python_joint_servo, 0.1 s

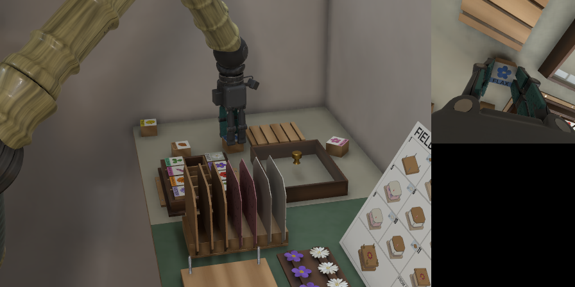R joints 126 -1 14 84 -15 -43 48, 846 -88 46, -1 0 -100, -47 -88 0, 45. Torso joints 633. Base. Camera -394 -1237 832, 64 63 -43, 69 -73 -4
arm.servo_j([2.192, -0.020, 0.241, 1.472, -0.268, -0.757, 0.845])
arm.gripper.move(0.045)
torso.move(0.633)
base.move(0.000, 0.000, 0.000)

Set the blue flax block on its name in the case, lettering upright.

arm.servo_j([2.198, -0.017, 0.245, 1.476, -0.273, -0.760, 0.849])
arm.gripper.move(0.035)
